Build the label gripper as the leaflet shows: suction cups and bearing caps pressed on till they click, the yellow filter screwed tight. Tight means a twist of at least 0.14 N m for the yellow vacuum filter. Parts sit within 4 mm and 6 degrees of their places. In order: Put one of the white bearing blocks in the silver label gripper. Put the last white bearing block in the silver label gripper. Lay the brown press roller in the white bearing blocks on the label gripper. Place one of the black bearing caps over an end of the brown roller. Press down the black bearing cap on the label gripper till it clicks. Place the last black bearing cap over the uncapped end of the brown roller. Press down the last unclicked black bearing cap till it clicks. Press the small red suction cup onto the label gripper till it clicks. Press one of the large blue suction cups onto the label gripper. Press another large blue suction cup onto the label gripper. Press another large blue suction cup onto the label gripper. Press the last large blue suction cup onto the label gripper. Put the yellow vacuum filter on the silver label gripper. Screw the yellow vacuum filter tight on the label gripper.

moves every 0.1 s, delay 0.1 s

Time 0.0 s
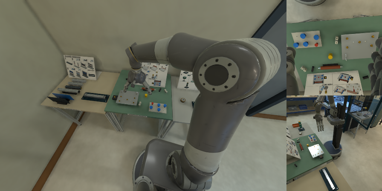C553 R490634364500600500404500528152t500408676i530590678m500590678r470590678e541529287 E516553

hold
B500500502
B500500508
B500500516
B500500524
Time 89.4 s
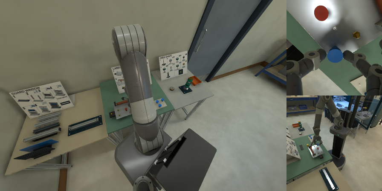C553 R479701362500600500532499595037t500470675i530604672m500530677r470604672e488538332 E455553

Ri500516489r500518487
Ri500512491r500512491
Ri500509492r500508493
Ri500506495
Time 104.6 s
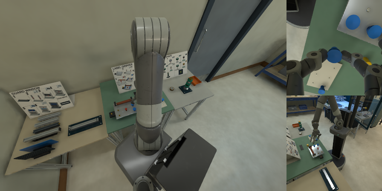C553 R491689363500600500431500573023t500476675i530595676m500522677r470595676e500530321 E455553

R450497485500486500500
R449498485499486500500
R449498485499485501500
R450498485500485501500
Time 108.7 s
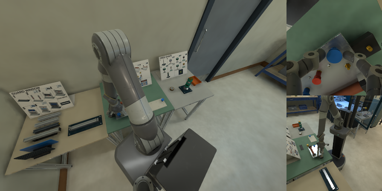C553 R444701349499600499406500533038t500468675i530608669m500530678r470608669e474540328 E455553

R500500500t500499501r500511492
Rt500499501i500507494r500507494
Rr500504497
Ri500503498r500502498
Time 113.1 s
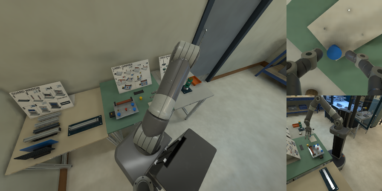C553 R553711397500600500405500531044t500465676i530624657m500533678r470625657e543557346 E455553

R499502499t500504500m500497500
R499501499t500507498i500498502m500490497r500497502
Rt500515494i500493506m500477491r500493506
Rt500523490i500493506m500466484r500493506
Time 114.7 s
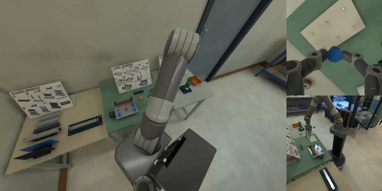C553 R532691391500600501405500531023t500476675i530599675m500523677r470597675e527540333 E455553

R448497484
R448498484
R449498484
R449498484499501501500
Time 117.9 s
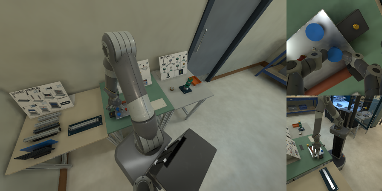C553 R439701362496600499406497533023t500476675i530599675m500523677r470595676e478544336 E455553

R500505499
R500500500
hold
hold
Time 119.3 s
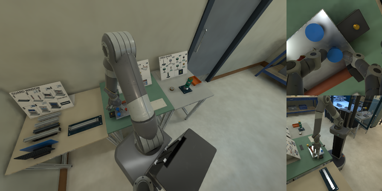C553 R439701362496600499406496533029t500473675i530599675m500526678r470595676e478544336 E455553

Rt500494500i500515491r500517491
Ri500515490r500517490
Rt500497501i500512491r500516489
Rr500513490
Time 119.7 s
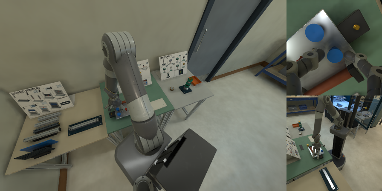C553 R439701362496600499406496533040t500468675i530614666m500531678r470612667e478544336 E455553

Rr500510492
Ri500506495
Ri500504496
Ri500505496
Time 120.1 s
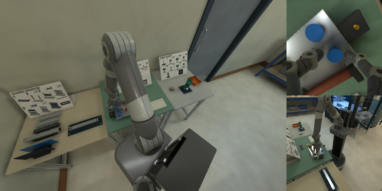C553 R439701362496600499406496533042t500466676i530616664m500531678r470624658e478544336 E455553

Ri500504497r500501499
Ri500505496
R500493500i500505495
R500483500t500499500i500505495m500502501
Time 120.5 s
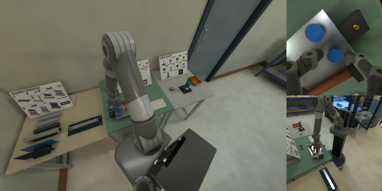C553 R439700362496600499406497533042t500466676i530620661m500531678r470624657e479543335 E455553

R505472504
R512466509500501500500m500501500
R523476517500502499500
R534491525500503499500
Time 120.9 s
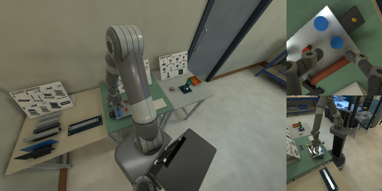C553 R444688367496600500406497534044t500465676i530620661m500532678r470625657e487537329 E455553

R538501531499503499500
R540503532499503499500
R541504530500503499500
R540504530501503499500
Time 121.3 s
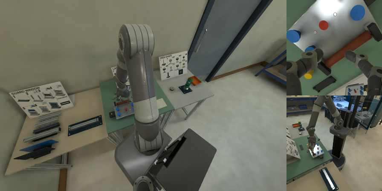C553 R460688378497600499407498538044t500465676i530620661m500532678r470625657e494538332 E455553

R540504530501503499500
R540503531500503499500
R540504530500504498500
R539504530501504498500
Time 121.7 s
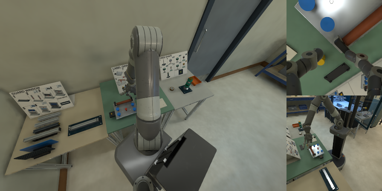C553 R477690392498600499409499542044t500465676i530620661m500532678r470625657e502541338 E455553

R535508527501503499500
R531514524501502499500
R521518516
R508518506500501500500
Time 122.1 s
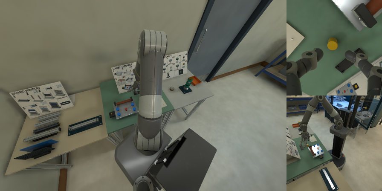C553 R492695403500600500411500546044t500465676i530620661m500532678r470625657e508546345 E455553

R501512500
hold
hold
R500507500
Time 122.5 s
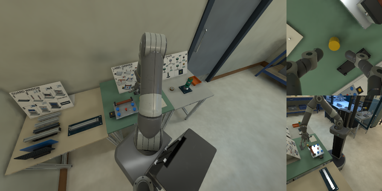C553 R493699403500600500411500546044t500465676i530620661m500532678r470625657e509549348 E455553

R499515500
R499521500
R500523501
R500520500
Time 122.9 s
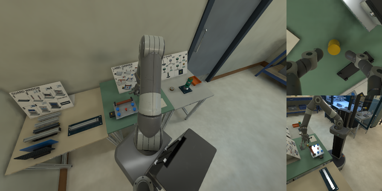C553 R493708404500600499411500547044t500465676i530620661m500532678r470625657e508555353 E455553

R500516500t500505500m500496500
R500509499t500513500m500488500
R500504499m500488500
R500502500t500506499i500504496m500492498r500498502
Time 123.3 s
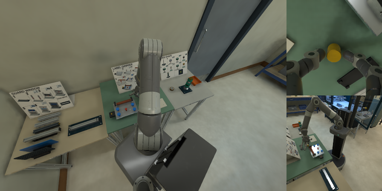C553 R493712403500600500411500546030t500472676i530620661m500525678r470625657e508558356 E455553

Rt500512495i500501499m500481492r500495505
Rt500520491i500497502m500469486r500493506
Rt500522491i500495504m500468485r500492506
Ri500495504m500467485r500492506
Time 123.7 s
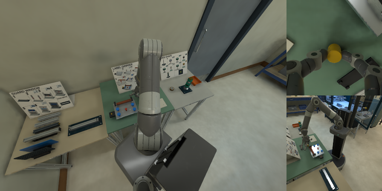C553 R493713403500600500411500546024t500476675i530615666m500523677r470619662e508558356 E455553

Ri500497502r500492506
R500498500i500497502r500492505
R500490500r500492505
R500479499i500497502r500492505
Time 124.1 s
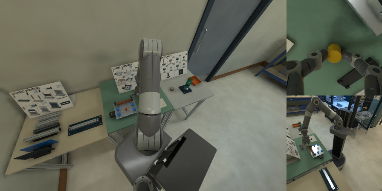C553 R493711403500600500411500546023t500476675i530609669m500523677r470608670e508557355 E455553

R498465498500498500500i500497502r500492505
R495455497500495500500r500492504
R489452493500489500500
R482455486500482499500
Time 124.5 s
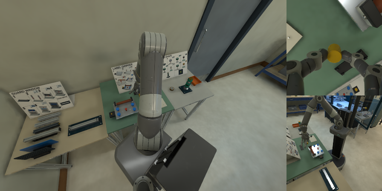C553 R492695403500600501409499541023t500476675i530607671m500522677r470599675e509548347 E455553

R473465480500473499500r500496501
R465478475499466500500
R463490473499464500500
R463498473499463500500
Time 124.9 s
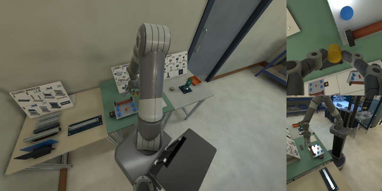C553 R477682392500600501400500492023t500476675i530606671m500522677r470594676e507538334 E455553

R462502472499463500500
R462503472499463500500e495501501
R463503473500463500500
R464504473500463500500
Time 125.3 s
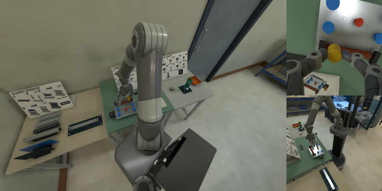C553 R463683381500600500417500444023t500476675i530606671m500522677r470594676e504537333 E455553

R462504473499463501500
R462503472499463501500
R464503473500464500500
R463503473500464500500
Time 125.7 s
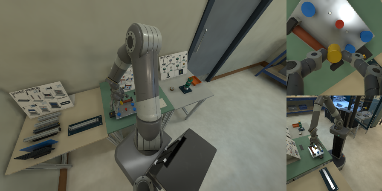C553 R444685367500600500468500405023t500476675i530606671m500522677r470594676e498539335 E455553

R463503473500463501500
R464505474500464501500
R468513475499468500500
R473520480500473500500
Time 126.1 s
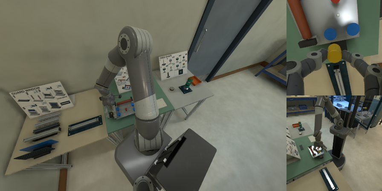C553 R430687357500600500516500401023t500476675i530606671m500522677r470594676e492542338 E455553

R484523489500484501500
R495520496
R500511499
R500503500500500500500
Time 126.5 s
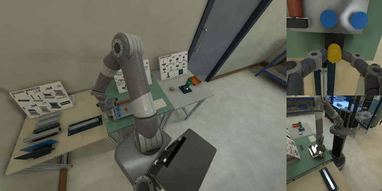C553 R424696353500600500535500406023t500476675i530606671m500522677r470594676e484549344 E455553

hold
hold
R501500500
R500502500
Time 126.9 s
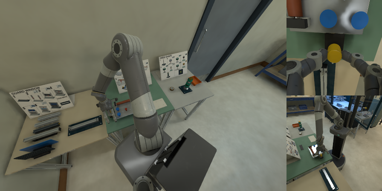C553 R424696353500600500536500407023t500476675i530606671m500522677r470594676e484549344 E455553

R500505501499500500500
R500506501
R500505501499500501500
R500505500
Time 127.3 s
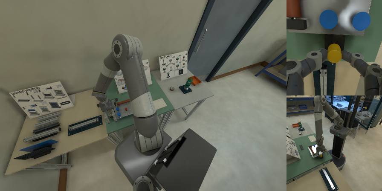C553 R424698353499600498536499407023t500476675i530606671m500522677r470594676e484551346 E455553

R500505500500500500500
R500505500
hold
R500500500
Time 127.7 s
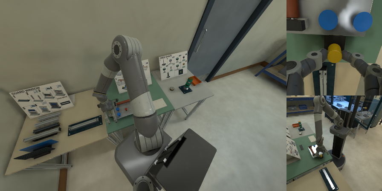C553 R424700353499600498536499407023t500476675i530606671m500523677r470594676e483551347 E455553

hold
hold
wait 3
R500501500501500500500
R500502499502503500500
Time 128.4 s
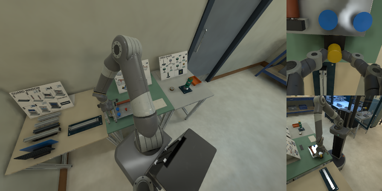C553 R424700353499600498536499407023t500476675i530606671m500523677r470594676e483551346 E455553

R500502499501521500500
R500502500500541500500
R500502500500550500500
R500502500500551499500
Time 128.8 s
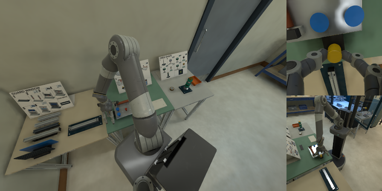C553 R424700353499600500505500400023t500476675i530606671m500522677r470594676e480549344 E455553

R500502500500551499500
R500502500500551500500
R500502500500551500500
R500502500500551500500
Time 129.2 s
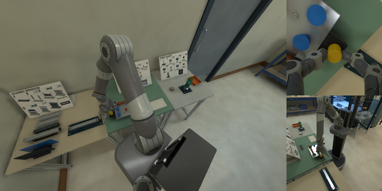C553 R424700353500600500426500432023t500476675i530606671m500523677r470594676e473546337 E455553

R500502500500551500500
R500502500500551500500
R499502500500551499500
R499502500500551499500
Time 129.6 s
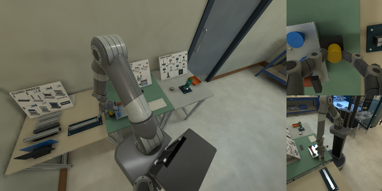C553 R424700353500600500400500504023t500476675i530606671m500523677r470594676e467545331 E455553

R500502500500551500500
R500502500500547500500t500516494m500475490
R500502500500530500500t500505498m500491497
R500502500500512500500t500499500m500501500
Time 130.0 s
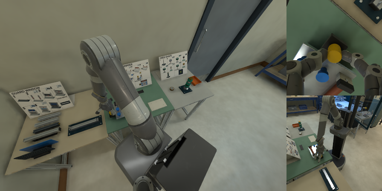C553 R424700353500600500423500564023t500476675i530606671m500523677r470594676e463544326 E455553

R500502500500504499500t500498500m500502500
R500502500500499499500t500497500m500503500
R500501500500479500500t500496500m500503500
R500500500500458500500i500502498r500504498
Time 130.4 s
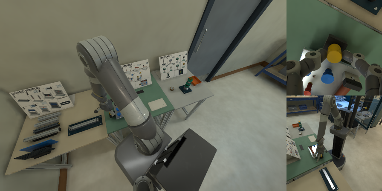C553 R424700353500600500430500572029t500473675i530606671m500525677r470594676e462544325 E455553

R501500501500449500500i500505496r500509496
R500500501500448500500t500498500i500511492m500502500r500519490
R500500500500448500500t500498501i500513490m500502501r500517490
R500500500500448500500i500512491r500515490
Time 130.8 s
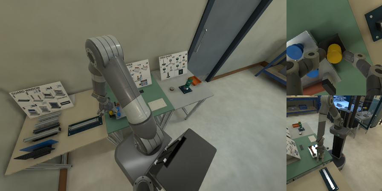C553 R424700353500600500400500497035t500470675i530614666m500528677r470608669e469545332 E455553

R500500500500448500500i500508494r500512491
R500500500500448500500i500504496r500509493
R500500500500448500500r500506495
R500500500500448500500i500503497
